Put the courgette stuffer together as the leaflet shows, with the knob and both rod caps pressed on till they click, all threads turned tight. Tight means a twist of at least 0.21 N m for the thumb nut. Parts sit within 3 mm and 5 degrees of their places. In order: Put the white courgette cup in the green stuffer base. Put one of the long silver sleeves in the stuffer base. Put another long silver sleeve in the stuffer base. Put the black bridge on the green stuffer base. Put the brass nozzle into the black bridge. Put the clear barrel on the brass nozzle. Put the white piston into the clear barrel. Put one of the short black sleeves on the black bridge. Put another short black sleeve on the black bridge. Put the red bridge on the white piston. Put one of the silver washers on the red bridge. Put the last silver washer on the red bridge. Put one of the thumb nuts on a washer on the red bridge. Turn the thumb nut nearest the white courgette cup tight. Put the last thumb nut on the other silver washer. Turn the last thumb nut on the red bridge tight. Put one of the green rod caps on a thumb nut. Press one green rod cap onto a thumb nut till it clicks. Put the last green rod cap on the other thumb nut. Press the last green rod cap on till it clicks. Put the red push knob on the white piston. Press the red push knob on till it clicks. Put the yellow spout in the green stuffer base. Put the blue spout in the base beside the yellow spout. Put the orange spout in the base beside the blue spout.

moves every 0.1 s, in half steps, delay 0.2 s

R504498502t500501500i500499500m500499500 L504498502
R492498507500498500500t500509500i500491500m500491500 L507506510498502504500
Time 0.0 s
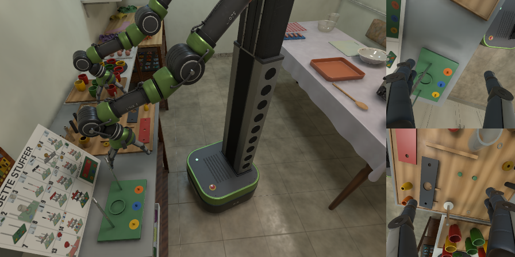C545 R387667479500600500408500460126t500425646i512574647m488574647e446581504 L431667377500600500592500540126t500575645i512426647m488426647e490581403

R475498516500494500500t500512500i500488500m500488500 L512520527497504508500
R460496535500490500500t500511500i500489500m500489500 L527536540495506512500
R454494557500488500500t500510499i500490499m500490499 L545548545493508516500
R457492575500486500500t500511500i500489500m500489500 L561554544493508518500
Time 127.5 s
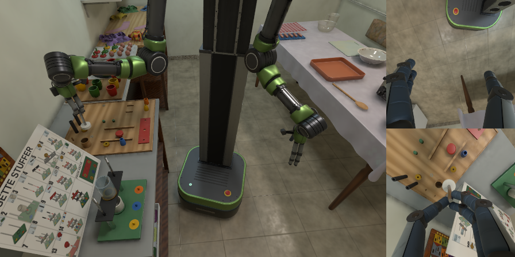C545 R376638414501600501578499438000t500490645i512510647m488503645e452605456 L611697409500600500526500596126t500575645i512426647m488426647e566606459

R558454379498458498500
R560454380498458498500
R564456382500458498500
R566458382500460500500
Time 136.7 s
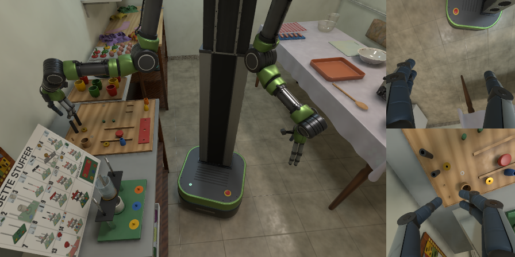C545 R345659438501600500598499478031t500475645i512524647m488524646e443604462 L611697409500600500526500596126t500575645i512426647m488426647e566606459

R480548531
R495532514
hold
R502504502
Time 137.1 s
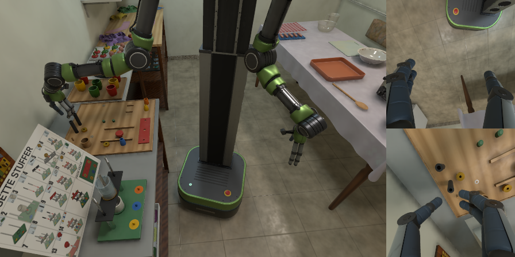C545 R337668448501600500596499472031t500475645i512524647m488524646e437602463 L611697409500600500526500596126t500575645i512426647m488426647e566606459

hold
hold
hold
hold
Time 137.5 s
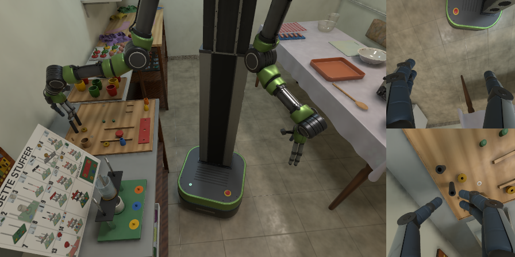C545 R336671448500600500596500472031t500475645i512524647m488524646e436602463 L611697409500600500526500596126t500575645i512426647m488426647e566606459

hold
R504498498
hold
hold
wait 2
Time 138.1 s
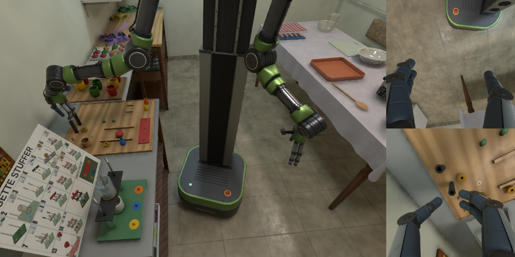C545 R337671448500600500596500472031t500475645i512524647m488524646e437602463 L611697409500600500526500596126t500575645i512426647m488426647e566606459

R504512502
R504526502
R504542502
R504550502
R502548502
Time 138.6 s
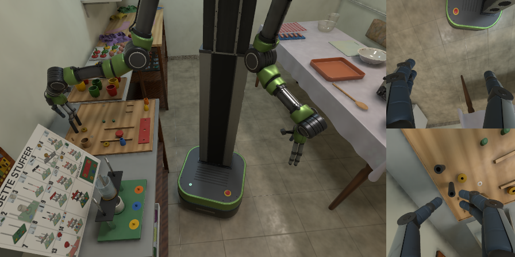C545 R337673448500600500596500472031t500475645i512524647m488524646e436602463 L611697409500600500526500596126t500575645i512426647m488426647e566606459

R502538502
R502524500500500502500
hold
hold
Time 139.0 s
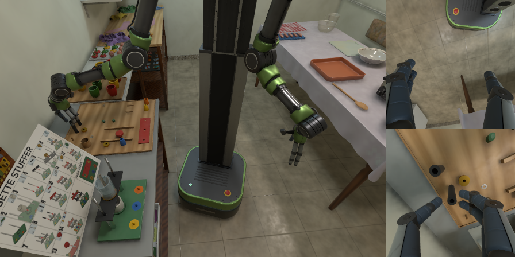C545 R337681448500600500596500472031t500475645i512524647m488524646e435601463 L611697409500600500526500596126t500575645i512426647m488426647e566606459

hold
hold
Rt500505500i500494500m500495500
hold
Rt500505500
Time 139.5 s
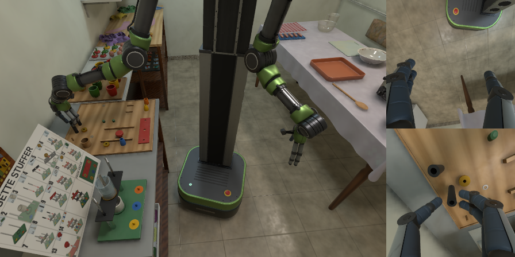C545 R337682448500600500596500472031t500475645i512523647m488524646e434601463 L611697409500600500526500596126t500575645i512426647m488426647e566606459

Rt500505500i500494500m500495500
Rt500505500i500494500m500495500
Rt500505500i500494500m500495500
Rt500505500i500494500m500495500
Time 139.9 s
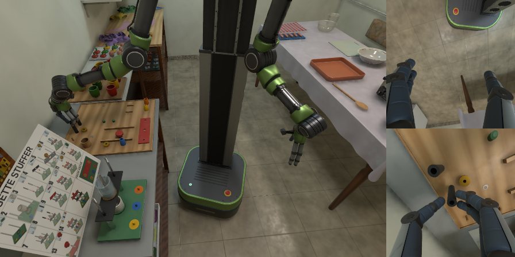C545 R337682448500600500596500472018t500482645i512516647m488518647e434601463 L611697409500600500526500596126t500575645i512426647m488426647e566606459

Rt500505500i500494500m500495500
Rt500499500i500499499m500495500
Rt500499500m500495500
Rt500504499i500496499m500499500
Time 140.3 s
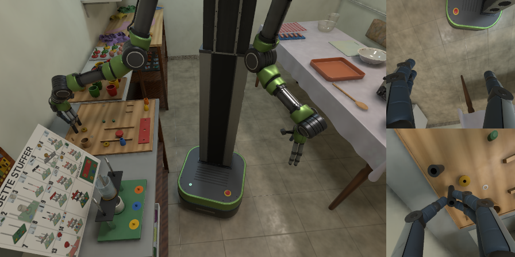C545 R337682448500600500596500472009t500486646i512512648m488513647e434601463 L611697409500600500526500596126t500575645i512426647m488426647e566606459

Rt500508498i500494499m500499499
Rt500509497i500493498m500498498
Rm500496498
Rm500495498
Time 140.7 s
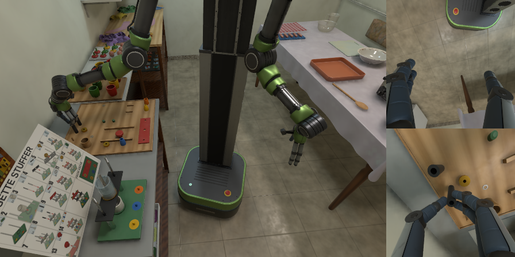C545 R337682448500600500596500472008t500487646i512511647m488512647e434601463 L611697409500600500526500596126t500575645i512426647m488426647e566606459

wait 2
R502476502
R504454500
R513424489500496500500
R528408476500490500500
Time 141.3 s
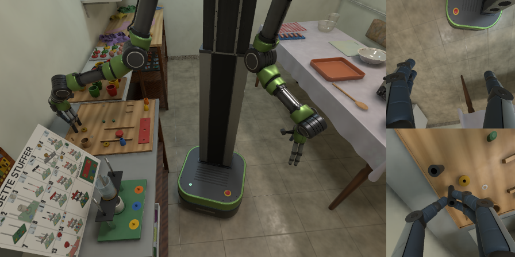C545 R337680448500600500596500472007t500487645i512511647m488512646e435601463 L611697409500600500526500596126t500575645i512426647m488426647e566606459

R547400453500486500500
R564402436500482500500t500508497i500492497m500494498
R577408421500480498500i500491497
R584414415500478498500t500509497
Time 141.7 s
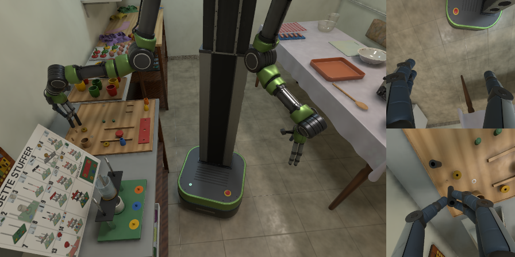C545 R341666443499600500597501477007t500487645i512511647m488512646e440603463 L611697409500600500526500596126t500575645i512426647m488426647e566606459

R586420411500478498500
R588422411500478498500
R588426409500478498500
R590428410498480498500
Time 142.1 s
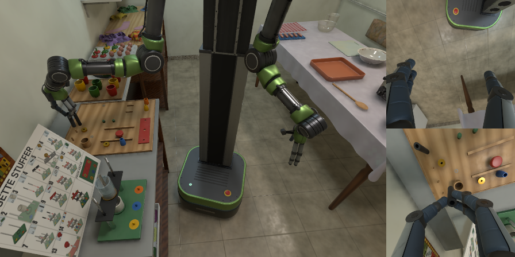C545 R354652429500600501599501488006t500488646i512511647m488511647e449605462 L611697409500600500526500596126t500575645i512426647m488426647e566606459

R590428408498480500500
R590430408498480498500
R590430408500478498500
R590432406500478498500
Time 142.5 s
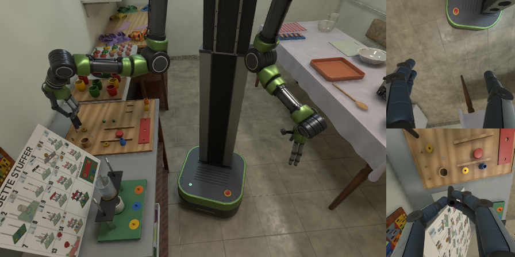C545 R369641414499600500600501500006t500488646i512511647m488512647e455606461 L611697409500600500526500596126t500575645i512426647m488426647e566606459

R590432406500478498500
R590434406498478498500
R590436406498480498500
R592438406498480500500
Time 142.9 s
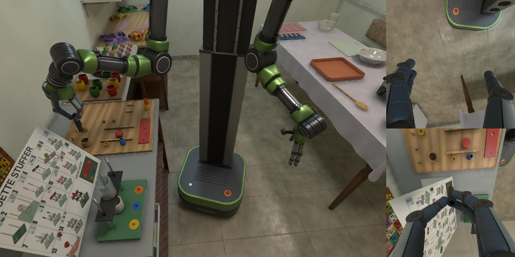C545 R383630398500600501599500512006t500488646i512511647m488512647e457606458 L611697409500600500526500596126t500575645i512426647m488426647e566606459

R592438406500480500500
R594442404500478498500t500506497i500493497m500495498
R595444402500478498500
R595450402498478498500t500506498
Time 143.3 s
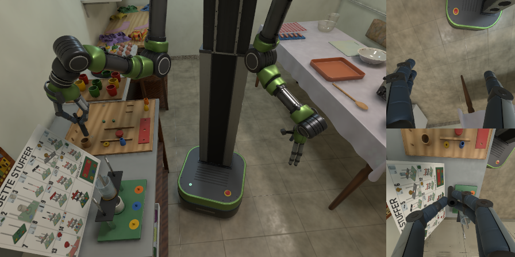C545 R398620383500600501597500524006t500488646i512511647m488512647e456605452 L611697409500600500526500596126t500575645i512426647m488426647e566606459

R590464408498480498500
R581480417500482498500
R560504442500486500500i500494498
R534522466
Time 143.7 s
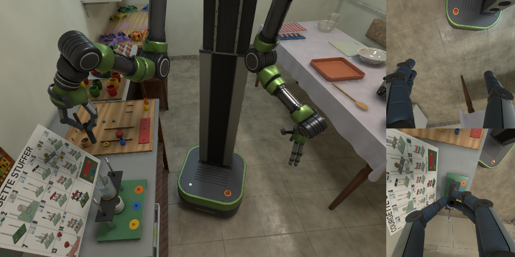C545 R413613367500600501594500535007t500487646i512511647m488511646e457602442 L611698409500600500526500596126t500575645i512426647m488426647e566606459

R515524487
hold
hold
hold
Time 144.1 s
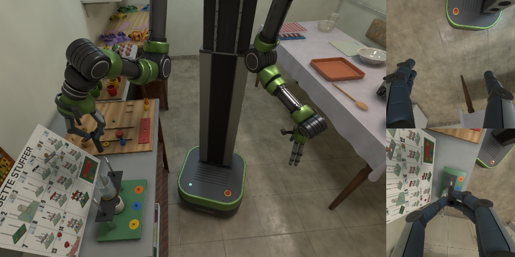C545 R418615360500600501592500540007t500487646i512511647m488511646e459602438 L611698409500600500526500596126t500575645i512426647m488426647e566606459

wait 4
R500498504
hold
hold
hold
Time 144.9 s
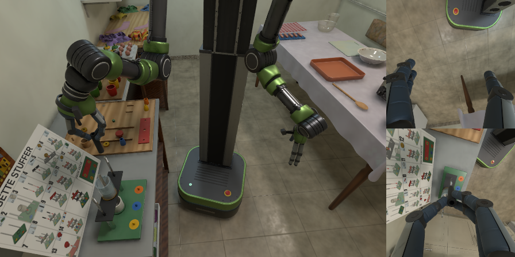C545 R418616360500600501592500540007t500487646i512511647m488511646e459602439 L611698409500600500526500596126t500575645i512426647m488426647e566606459

R500518502504500500500
R500536502506500500500
R502546502506500500500
R502544502504500500500
R500536502
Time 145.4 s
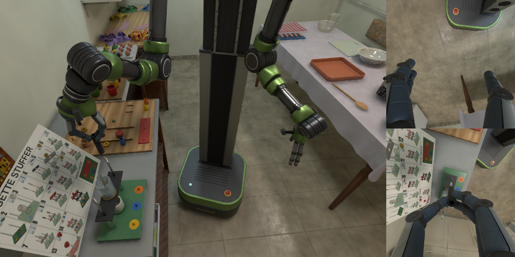C545 R418618360500600502592499540007t500487646i512511647m488511646e459602439 L611698409500600500526500596126t500575645i512426647m488426647e566606459

R500526502
R500516502
hold
hold
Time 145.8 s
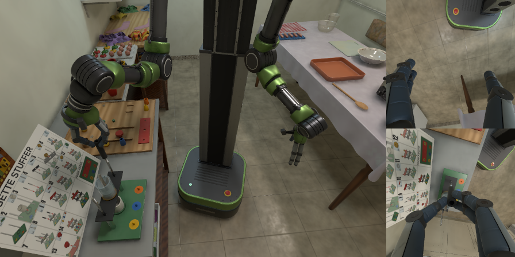C545 R418625360500600504592498540007t500487646i512511647m488511646e460602441 L611698409500600500526500596126t500575645i512426647m488426647e566606459

hold
hold
R502516504t500510495i500491496m500493497
R502536504t500514494i500488495m500490496
R502566504
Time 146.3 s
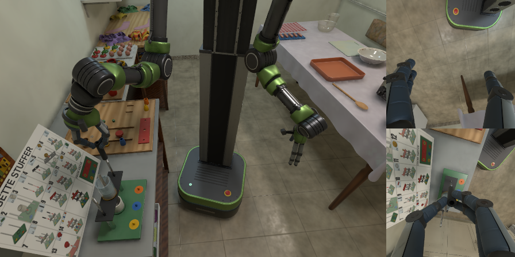C545 R418626360500600504592498540007t500487646i512511647m488511646e460603441 L611698409500600500526500596126t500575645i512426647m488426647e566606459

R500586502
R500598502
R500600502
R500584502t500514494i500487495m500489496
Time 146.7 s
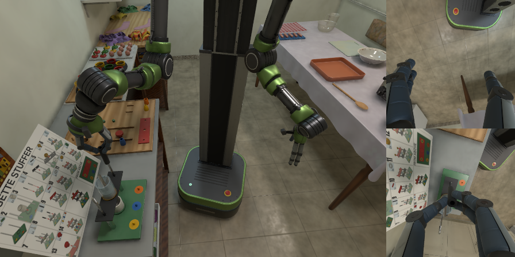C545 R418634360500600504592498540005t500488645i512511647m488511646e461604444 L611698409500600500526500596126t500575645i512426647m488426647e566606459

R500566502t500513494i500488495m500490496
R500546504
R500532502
hold
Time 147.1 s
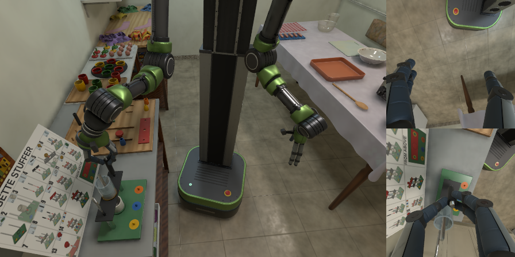C545 R418649360500600504592498540005t500488645i512511647m488511646e462604446 L611698409500600500526500596126t500575645i512426647m488426647e566606459

R502508502
hold
hold
Rt500514494i500486494m500488495
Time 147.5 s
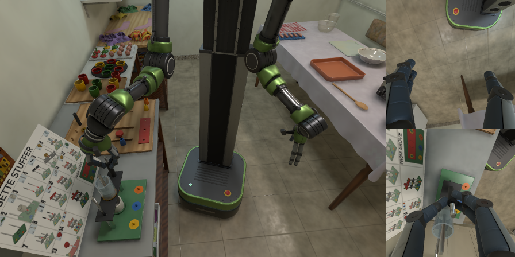C545 R418653360500600504592498540005t500488645i512511647m488511646e462605447 L611698409500600500526500596126t500575645i512426647m488426647e566606459

Rt500516492i500485493m500487494
Rt500508496i500492497m500493497
R500500502t500499500i500500501m500500501
Rt500499500i500502500m500502500
Rt500498500i500503500m500503500
Rt500497500i500504500m500504500
Rt500495500i500507500m500506500
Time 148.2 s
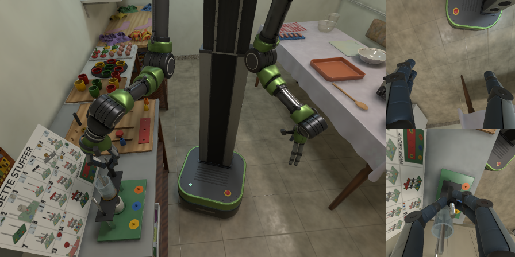C545 R418653361500600504592498540008t500486645i512511648m488512647e462605447 L611698409500600500526500596126t500575645i512426647m488426647e566606459

Rt500495500i500506499
Rt500498500i500503499m500502500
hold
hold
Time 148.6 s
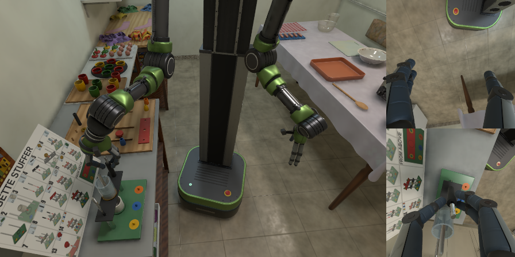C545 R418653360500600504592498540018t500482645i512517647m488517646e462605447 L611698409500600500526500596126t500575645i512426647m488426647e566606459

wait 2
R500478502t500493500i500506500m500507500
R502456502
R502422502
R498402506
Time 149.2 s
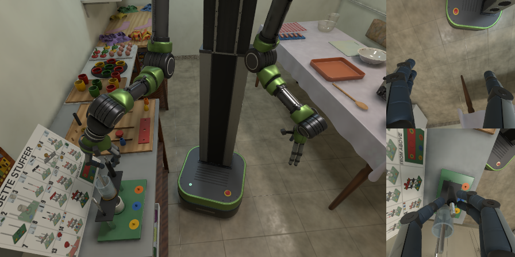C545 R418652360500600504592498540025t500479645i512520647m488520646e462605447 L611698409500600500526500596126t500575645i512426647m488426647e566606459

R476408533500506500500
R450430565500512500500
R428462592500518500500
R417486607500520500500
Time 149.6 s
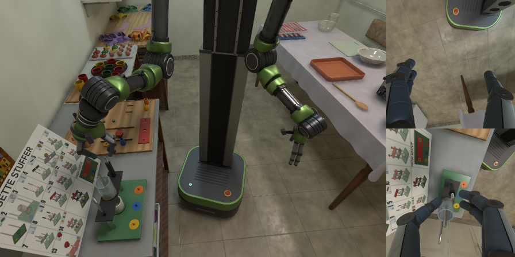C545 R416638363500600504592499538032t500475645i512524647m488524646e461604446 L611698409500600500526500596126t500575645i512426647m488426647e566606459

R413504613500520500500
R411514612500520502500
R413520613500522502500
R413522611500522502500
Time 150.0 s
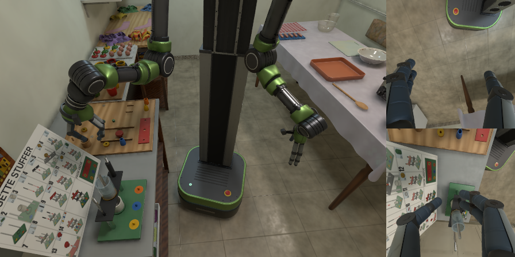C545 R403636379501600503596498528032t500475645i512524647m488524646e460606453 L611697409500600500526500596126t500575645i512426647m488426647e566606459

R413524613500520502500
R413526613500520502500
R413528613500520502500
R413528613500520502500
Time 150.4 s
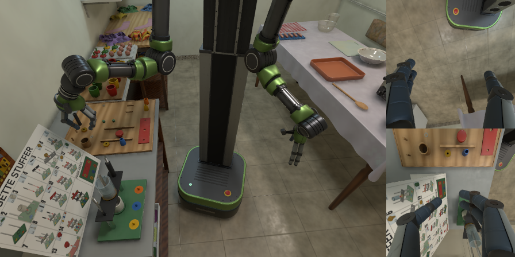C545 R389639397501600503599499517032t500475645i512524647m488524646e461607460 L611697409500600500526500596126t500575645i512426647m488426647e566606459

R415530611498520502500
R415532611498522502500
R415534611500522502500
R415534611500520502500
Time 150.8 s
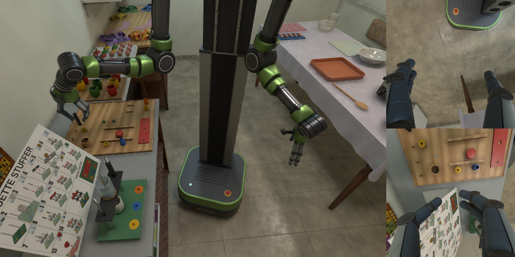C545 R374644415501600502600499505032t500475645i512524647m488524646e460607464 L611697409500600500526500596126t500575645i512426647m488426647e566606459

R415536611500520502500
R415536609500520502500
R415540609500522502500
R415542609500520502500
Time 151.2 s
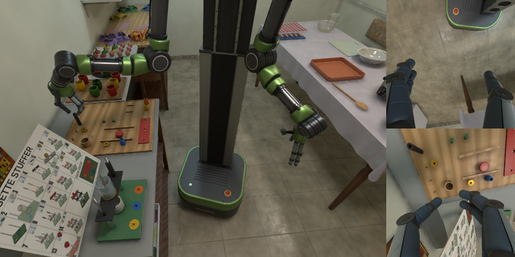C545 R358651435501600501600500492032t500475645i512524647m488524646e455607465 L611697409500600500526500596126t500575645i512426647m488426647e566606459

R417546609500520502500
R419550605500520502500
R428556596500520502500
R439560580500518502500
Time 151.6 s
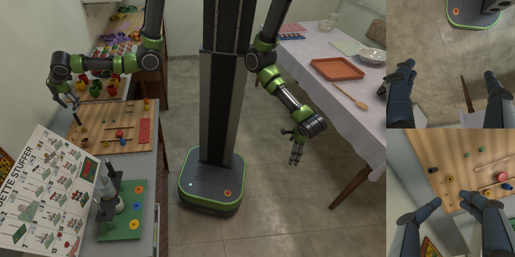C545 R346658450501600501598500482032t500475645i512524647m488524646e448605466 L611697409500600500526500596126t500575645i512426647m488426647e566606459

R458558555500514502500
R478550531
R493534514
hold
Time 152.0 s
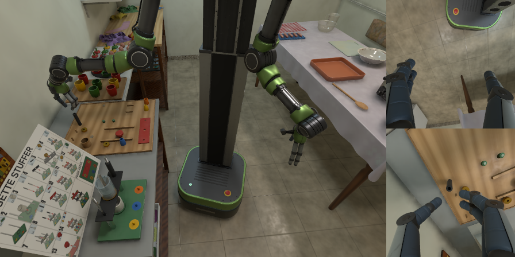C545 R336667462500600500596500473032t500475645i512524647m488524646e439603467 L611697409500600500526500596126t500575645i512426647m488426647e566606459

hold
hold
hold
hold
hold
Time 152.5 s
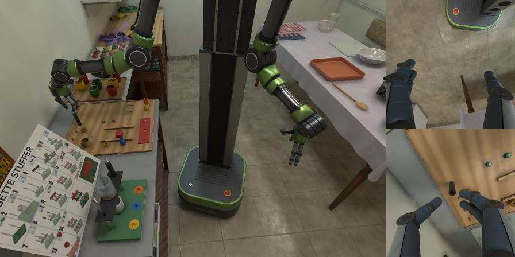C545 R335671463500600500596500472032t500475645i512524647m488524646e437602468 L611697409500600500526500596126t500575645i512426647m488426647e566606459

R504498500
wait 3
R502512502
R502528502
R502544502
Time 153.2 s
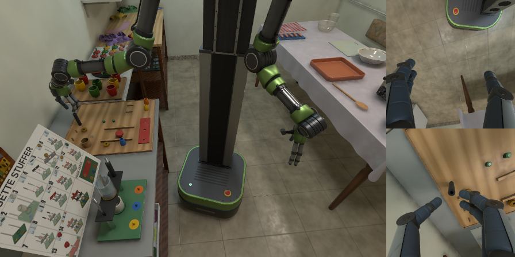C545 R336671463500600500596500472032t500475645i512524647m488524646e438602467 L611697409500600500526500596126t500575645i512426647m488426647e566606459

R502550500
R502546500
R502536500
R502522500
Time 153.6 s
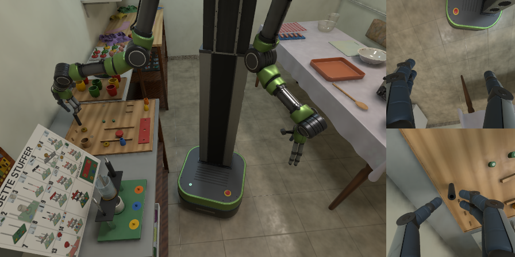C545 R336677463500600500596500472032t500475645i512524647m488524646e436602467 L611697409500600500526500596126t500575645i512426647m488426647e566606459

hold
R504504502
hold
hold
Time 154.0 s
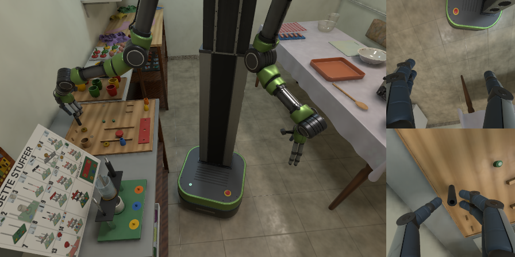C545 R336682463500600500596500472032t500475645i512524647m488524646e435601467 L611697409500600500526500596126t500575645i512426647m488426647e566606459

hold
Rt500504500i500495500m500495500
hold
Ri500495500
Rt500504500i500495500m500495500
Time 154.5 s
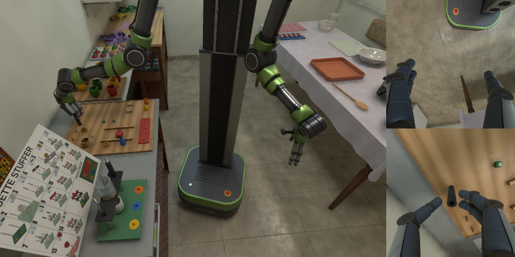C545 R336682463500600500596500472029t500476645i512522647m488522646e435601467 L611697409500600500526500596126t500575645i512426647m488426647e566606459

Rt500504500i500495500m500495500
Ri500495500m500495500
Rt500504500i500495500m500495500
Rt500504500i500495500m500495500
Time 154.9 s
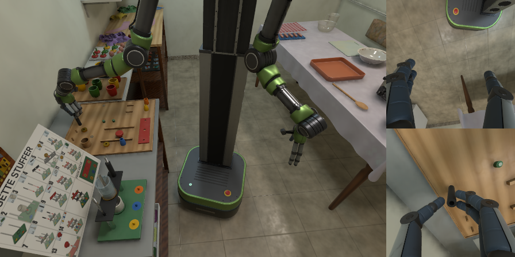C545 R336682463500600500596500472018t500481645i512516647m488517647e435601467 L611697409500600500526500596126t500575645i512426647m488426647e566606459

Ri500495500m500495500
Rt500504500i500495500m500495500
Rt500499500i500495500m500495500
Rt500501499i500498499m500499499
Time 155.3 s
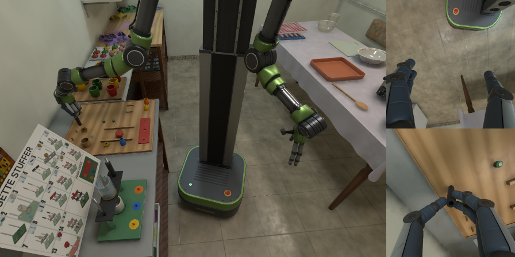C545 R336682463500600500596500472010t500484645i512511647m488512647e435601467 L611697409500600500526500596126t500575645i512426647m488426647e566606459

Rt500505498i500497498m500497498
Rt500509496i500496497m500496497
Rt500509497i500495498m500495498
Ri500494498
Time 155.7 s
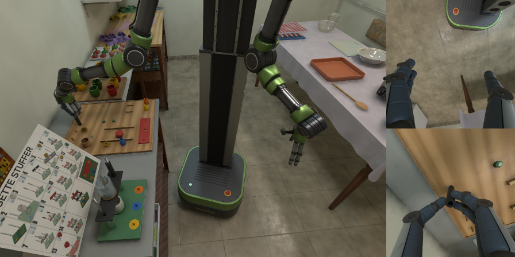C545 R336682463500600500596500472008t500485645i512510647m488510646e435601467 L611697409500600500526500596126t500575645i512426647m488426647e566606459

hold
Rt500506498m500494498
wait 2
R502478500
R502456498
R511430487500498500500
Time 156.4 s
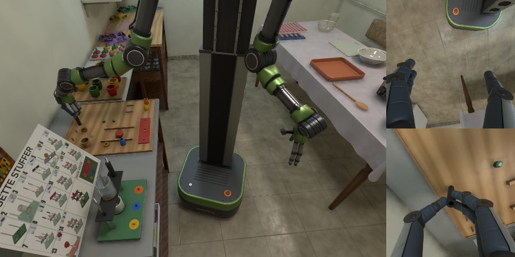C545 R336682463500600500596500472007t500486645i512510647m488510646e435601467 L611697409500600500526500596126t500575645i512426647m488426647e566606459

R520414471500496500500
R538410444498492500500
R551416423500490500500
R560424406500488500500
